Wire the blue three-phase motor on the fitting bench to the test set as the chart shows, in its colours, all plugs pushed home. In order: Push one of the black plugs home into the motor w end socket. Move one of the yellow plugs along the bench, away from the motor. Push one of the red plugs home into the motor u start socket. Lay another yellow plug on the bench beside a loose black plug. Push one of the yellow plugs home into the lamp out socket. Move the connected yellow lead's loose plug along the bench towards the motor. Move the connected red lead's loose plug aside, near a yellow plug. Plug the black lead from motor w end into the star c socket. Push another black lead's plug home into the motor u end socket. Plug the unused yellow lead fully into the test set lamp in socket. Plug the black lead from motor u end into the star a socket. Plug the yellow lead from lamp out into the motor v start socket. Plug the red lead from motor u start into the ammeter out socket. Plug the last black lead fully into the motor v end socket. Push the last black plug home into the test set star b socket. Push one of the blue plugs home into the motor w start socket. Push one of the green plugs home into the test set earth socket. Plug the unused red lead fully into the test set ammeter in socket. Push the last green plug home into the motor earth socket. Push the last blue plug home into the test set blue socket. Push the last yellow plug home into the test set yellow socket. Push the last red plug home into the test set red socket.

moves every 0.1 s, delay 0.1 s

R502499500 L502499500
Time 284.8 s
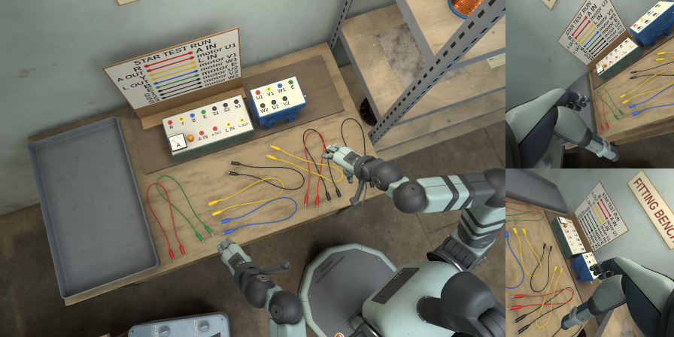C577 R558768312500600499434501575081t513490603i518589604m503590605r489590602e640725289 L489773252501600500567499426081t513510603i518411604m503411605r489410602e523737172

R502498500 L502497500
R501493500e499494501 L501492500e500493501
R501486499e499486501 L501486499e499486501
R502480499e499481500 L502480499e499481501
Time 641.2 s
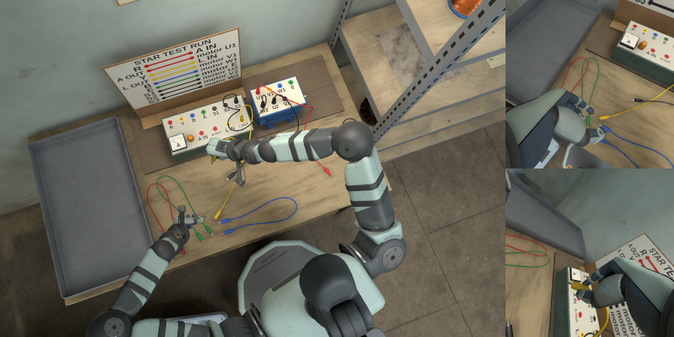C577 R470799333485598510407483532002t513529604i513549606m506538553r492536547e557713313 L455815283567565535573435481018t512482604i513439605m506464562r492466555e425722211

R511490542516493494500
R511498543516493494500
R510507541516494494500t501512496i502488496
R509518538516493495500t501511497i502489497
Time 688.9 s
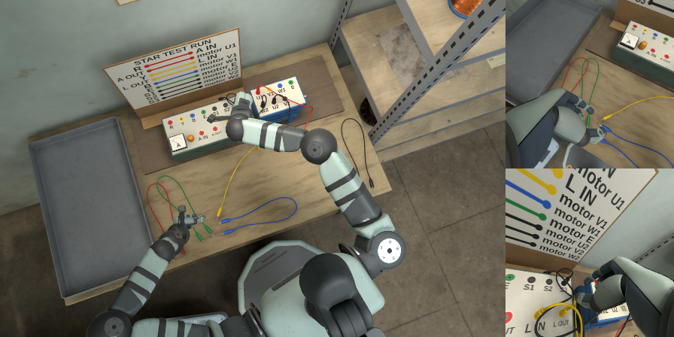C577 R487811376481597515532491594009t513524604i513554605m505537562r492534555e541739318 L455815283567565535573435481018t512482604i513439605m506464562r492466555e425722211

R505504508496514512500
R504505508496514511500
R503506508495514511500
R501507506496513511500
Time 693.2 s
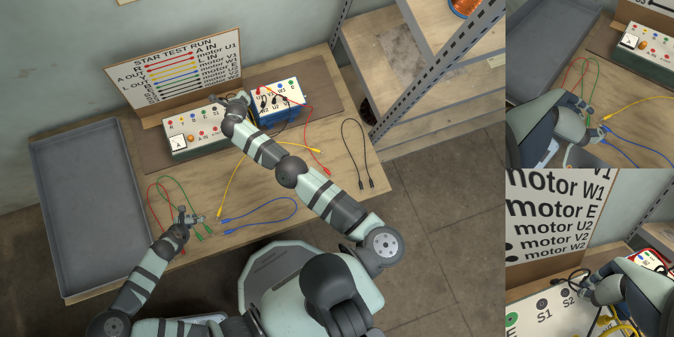C577 R481828386459590516563515576000t513532605i514545606m505537562r492534555e526764307 L455815283567565535573435481018t512482604i513439605m506464562r492466555e425722211

Rt500505500i501494498
Rt500506500
Rt500507499
hold
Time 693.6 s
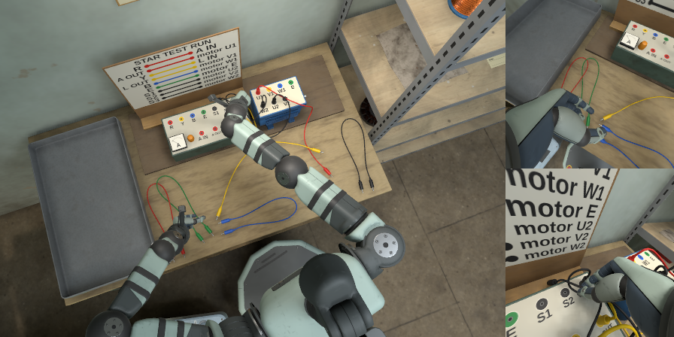C577 R481828386459590516563515576000t513533606i514544606m505537562r492534555e526764307 L455815283567565535573435481018t512482604i513439605m506464562r492466555e425722211

Rt501512495i502489496m500500498r500500498
Rt502517493i503484493m500500497
Ri503483493r500500497
Rm500500497
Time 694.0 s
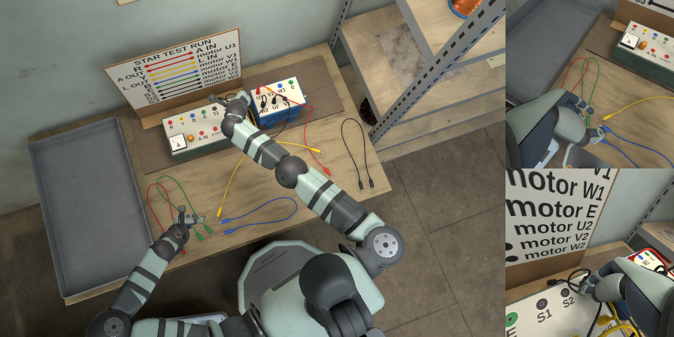C577 R481828386459590516563515576000t513536605i514543605m505537560r492534553e526764307 L455815283567565535573435481018t512482604i513439605m506464562r492466555e425722211

Rr500500498
Rm500500497r500500498
Rr500500498
Rm500500498r500500498
Rm500500498r500500498
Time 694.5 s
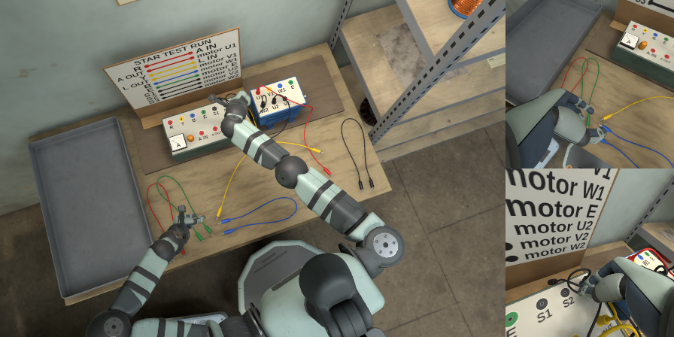C577 R481828386459590516563515576000t513534605i514543605m505537556r492534550e526764307 L455815283567565535573435481018t512482604i513439605m506464562r492466555e425722211

R503498498m500500498r500501498
R503495499m500500498e501498501
R502492499r500501499e500496501
R502489499m500501499r500501499e499496500
R500487498500500500500e498496498
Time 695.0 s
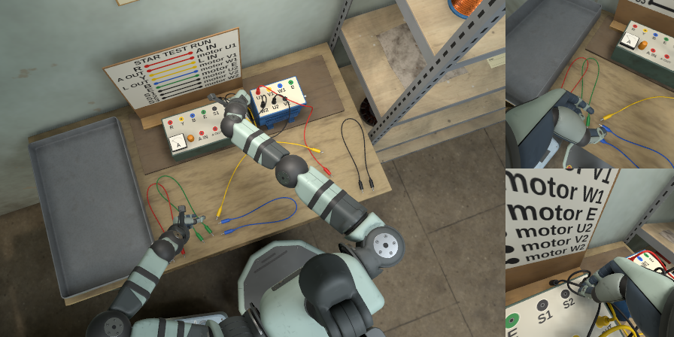C577 R481827386459590516563515576000t513534605i514543605m505537554r492535548e527763308 L455815283567565535573435481018t512482604i513439605m506464562r492466555e425722211

R500486499e498496498
R501488499e499498498
R502491499e499499499
R503493499
